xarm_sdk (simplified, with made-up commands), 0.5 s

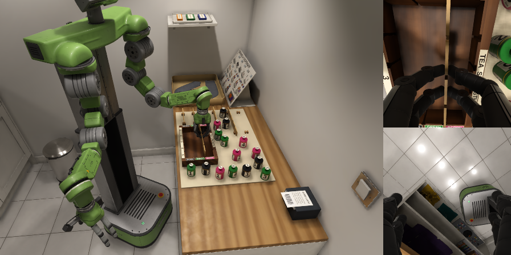R 311 -525 133, 0 0 -100, -98 17 0, 126, tips 18 -74 147, 18 74 147, -18 74 147, -18 -74 147. L 448 172 92, 2 -3 -100, 87 50 0, 0, tips 18 5 146, 18 -8 146, -18 -8 146, -18 5 146. Base. Camera 816 -801 992, -31 71 -63, 91 41 0
right.set_servo_cartesian([311.3, -524.9, 132.9, -180.0, 0.1, -100.0])
right.set_gripper_position(850)
right.move_thumb(18.4, -73.8, 146.7)
right.move_index(18.4, 73.7, 146.7)
right.move_middle(-18.4, 73.7, 146.7)
right.move_ring(-18.4, -73.7, 146.7)
left.set_servo_cartesian([447.8, 172.2, 91.5, -179.9, 2.1, 119.8])
left.set_gripper_position(0)
left.move_thumb(18.4, 5.5, 145.7)
left.move_index(18.4, -8.1, 145.7)
left.move_middle(-18.4, -8.3, 145.8)
left.move_ring(-18.4, 5.3, 145.7)
base.move(0.0, 0.0, 0.0)

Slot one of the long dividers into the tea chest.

right.set_servo_cartesian([311.2, -525.1, 132.9, -180.0, 0.1, -100.0])
right.move_index(18.4, 73.6, 146.7)
right.move_middle(-18.4, 73.6, 146.7)
left.set_servo_cartesian([448.8, 171.4, 67.6, -179.8, 0.1, 119.9])
left.move_thumb(18.4, -15.3, 133.4)
left.move_index(18.4, 20.4, 127.8)
left.move_middle(-18.4, 20.6, 127.9)
left.move_ring(-18.4, -23.0, 127.8)
base.move(0.0, -0.1, 0.0)
